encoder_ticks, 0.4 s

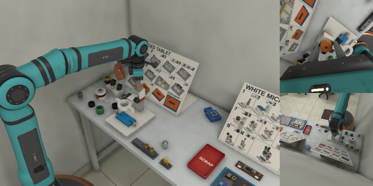R joints -4 -1 102 0 78 -137, 650 45 184, 0 0 -100, -63 -78 0, 46. Base. Camera 28 -745 934, 49 61 -62, 77 -64 -3
2003,2036,3212,2049,2935,486,46,0,0,2048

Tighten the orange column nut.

2002,2037,3212,2048,2935,470,46,0,0,2048
